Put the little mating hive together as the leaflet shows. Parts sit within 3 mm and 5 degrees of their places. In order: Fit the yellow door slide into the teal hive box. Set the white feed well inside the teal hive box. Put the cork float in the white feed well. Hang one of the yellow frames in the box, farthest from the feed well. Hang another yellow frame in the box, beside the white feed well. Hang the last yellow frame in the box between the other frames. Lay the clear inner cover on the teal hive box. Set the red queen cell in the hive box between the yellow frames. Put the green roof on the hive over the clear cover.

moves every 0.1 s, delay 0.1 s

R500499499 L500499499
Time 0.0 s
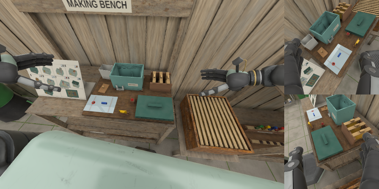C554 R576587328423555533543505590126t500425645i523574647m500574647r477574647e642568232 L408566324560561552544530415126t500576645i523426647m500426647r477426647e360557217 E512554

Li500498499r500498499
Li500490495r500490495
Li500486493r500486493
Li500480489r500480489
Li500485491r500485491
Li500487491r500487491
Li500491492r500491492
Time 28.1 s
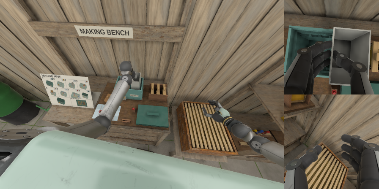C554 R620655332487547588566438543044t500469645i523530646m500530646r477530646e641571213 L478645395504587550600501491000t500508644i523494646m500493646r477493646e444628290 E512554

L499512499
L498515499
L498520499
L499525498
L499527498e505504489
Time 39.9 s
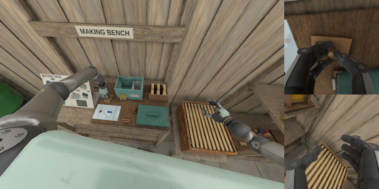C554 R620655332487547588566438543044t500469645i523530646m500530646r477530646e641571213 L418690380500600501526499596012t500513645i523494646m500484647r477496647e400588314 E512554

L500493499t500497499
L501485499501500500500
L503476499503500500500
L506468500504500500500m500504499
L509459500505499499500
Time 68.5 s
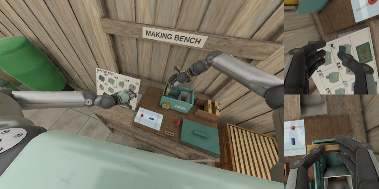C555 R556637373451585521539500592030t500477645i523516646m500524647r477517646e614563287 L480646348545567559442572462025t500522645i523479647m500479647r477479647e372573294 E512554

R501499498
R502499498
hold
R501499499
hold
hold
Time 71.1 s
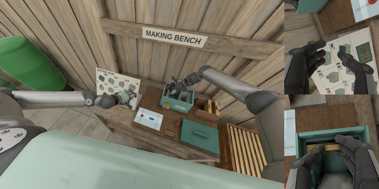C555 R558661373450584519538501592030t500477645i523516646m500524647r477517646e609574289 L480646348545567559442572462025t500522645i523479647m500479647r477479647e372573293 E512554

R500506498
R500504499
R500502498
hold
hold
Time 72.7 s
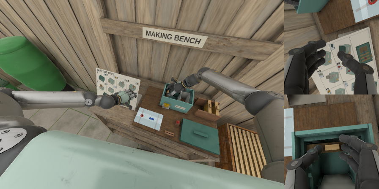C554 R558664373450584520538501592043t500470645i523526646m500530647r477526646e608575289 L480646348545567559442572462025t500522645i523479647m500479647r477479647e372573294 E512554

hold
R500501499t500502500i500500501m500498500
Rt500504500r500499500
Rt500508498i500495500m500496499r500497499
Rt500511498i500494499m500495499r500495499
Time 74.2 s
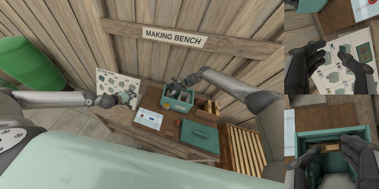C555 R558661372450584520538501592043t500468646i523528647m500529647r477528647e609574289 L480646348545567559442572462025t500522645i523479647m500479647r477479647e372573293 E512554

R508478494504500498500m500499500
R516484492509500495500t500500499i500502500m500501500r500502500
R524490488510500491500
R531492485510501487500i500501500e525491476
R535493484510502485500e524488476
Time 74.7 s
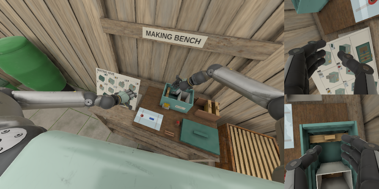C554 R567652369459586530538486591043t500469645i523530647m500529647r477529647e619569281 L480646348545567559442572462025t500522645i523479647m500479647r477479647e371573294 E512554

R537494483510503484500
R540493482508504484500
R543495481505505483500
R547498481502506483500
R548501481498506483500e507490491
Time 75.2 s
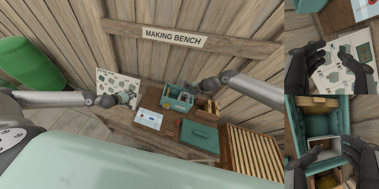C554 R589649360489589544536462585044t500469645i523530647m500530647r477530647e631564267 L480645348545567559442572462025t500522645i523479647m500479647r477479647e371573294 E512554

R549503481493506484500e500489502
R546506483489506486500
R542509485486505489500
R539510486484504490500
R536510487482504491500
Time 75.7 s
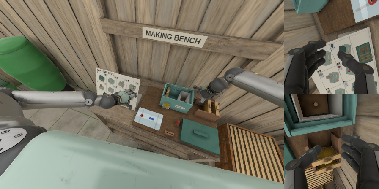C554 R615653351516595527535469588044t500469645i523530647m500530647r477530647e632560267 L480646348545567559442572462025t500522645i523479647m500479647r477479647e371573294 E512554

R533510488482503492500
R531510489483502494500e477498531
R529509489484501496500e476496530
R525506491488500498500e481498521
R521505492492500500500e486502515
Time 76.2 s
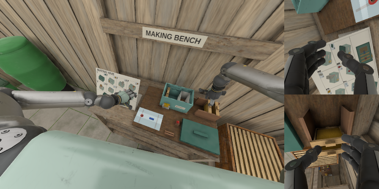C555 R632658344526596496536494593044t500469645i523530647m500530647r477530647e622559280 L480646348545567559442572462025t500522645i523479647m500479647r477479647e371573294 E512554

R515503493496500500500
R509502495498500500500
R505501496
R501500498
hold
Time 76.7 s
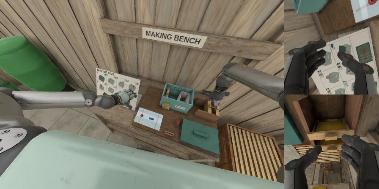C554 R638660342526596490536500593044t500469645i523530647m500530647r477530647e619560283 L480646348545567559442572462025t500522645i523479647m500479647r477479647e371573294 E512554

hold
hold
hold
R499499499
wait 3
R499506499500500501500
R499513498500501502500
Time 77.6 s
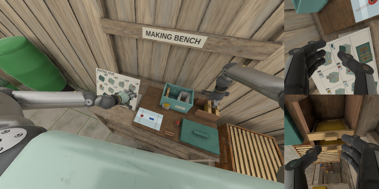C554 R638661342526596490536500593044t500469645i523530647m500530647r477530647e619560283 L480646348545567559442572462025t500522645i523479647m500479647r477479647e371574294 E512554

R499516498
R499515499
R499514499
R500511498
hold
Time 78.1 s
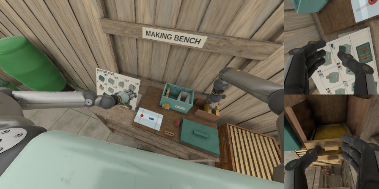C555 R637669342524596490537501593044t500468645i523530647m500529647r477530647e617565284 L480646348545567559442572462025t500522645i523479647m500479647r477479647e371574294 E512554

R499503498t500501501i500498500m500498500r500498500
Rt500504501i500495500m500495500r500495500
R500503498t500508501
Rt500505500i500495500m500495500r500495500
Rt500505500i500495500m500495500r500495500
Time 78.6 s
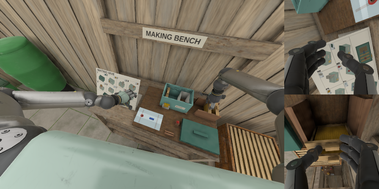C554 R638669342524596489537501593038t500471645i523526647m500526647r477526647e616566285 L480646348545567559442572462025t500522645i523479647m500479647r477479647e372574294 E512554

Rt500506500i500495500m500495500r500495500
Rm500499500
Rt500506500
Rt500502499m500498499
Rt500505498i500498499m500495499r500498499
Rt500508497i500496498m500494498r500496498
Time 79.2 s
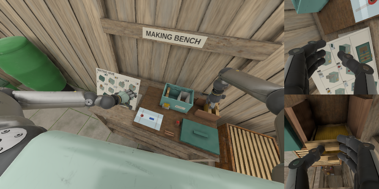C554 R638669342524596489537501593032t500475645i523520647m500524647r477520647e616566285 L480646348545567559442572462025t500522645i523479647m500479647r477479647e372574294 E512554

Rt500509498i500496499m500493499
Rt500508498m500494499r500497499
Ri500498500m500494499r500498500
Rm500493499r500498500
hold
hold
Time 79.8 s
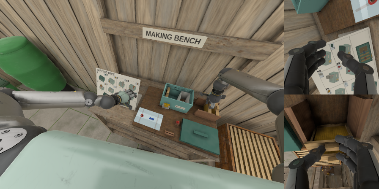C554 R638669342524596490537500593028t500477644i523516645m500523646r477515645e617566285 L480646348545567559442572462025t500522645i523479647m500479647r477479647e372574294 E512554

R500497499
R500490499
R500479498t500506499m500492498
R500468498t500502500i500501501m500493499r500501501
R498458499t500501500r500502501e505475498
R494453500e501464501
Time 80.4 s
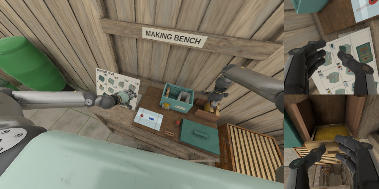C555 R637661341524596490537500593028t500478644i523516645m500524647r477515645e619561282 L480646348545567559442572462025t500522645i523479647m500479647r477479647e371573293 E512554

R486451504i500501500m500495498e495459506
R477453507t500502500e488461510
R469457510m500496499e481460513 L499500500
R464464512e476467516
R457471515500500499500t500503499e470473519
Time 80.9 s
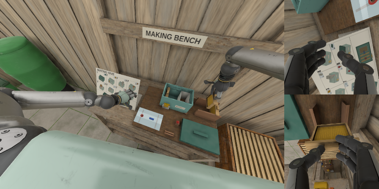C554 R628637345524597490537500593029t500476645i523517646m500523647r477517646e617540285 L480646348545567559442572462025t500522645i523479647m500479647r477479647e371573294 E512554

R453481515e468484521
R451490516m500495499e468495521
R449496517e465502523
R450500517e460499522
R449499518501500500500e456498522
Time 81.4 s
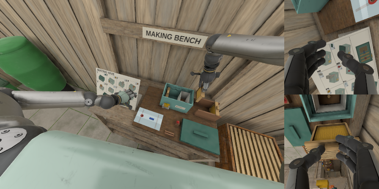C554 R604628354525596490537500593029t500476645i523517646m500523647r477517646e601532295 L480646348545567559442572462025t500522645i523479647m500479647r477479647e372573294 E512554

R451499517
R454500515
R463506512501499500500
R472512509
R484517505
